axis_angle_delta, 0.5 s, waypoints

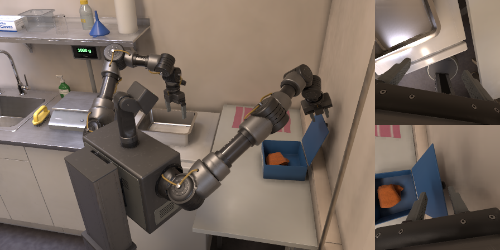R 772 -386 301, 52 -8 -85, 54 -73 40, 46. L 497 226 212, 0 -7 -100, -7 -100 7, 110. Base. Camera -477 -833 1055, 59 60 -54, 69 -72 -4

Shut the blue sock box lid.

right position: 4.4 2.4 -2.5; rotation: 0.35 -0.85 0.39 8.0
left position: -0.1 0.1 0.0; gripper: 11.0
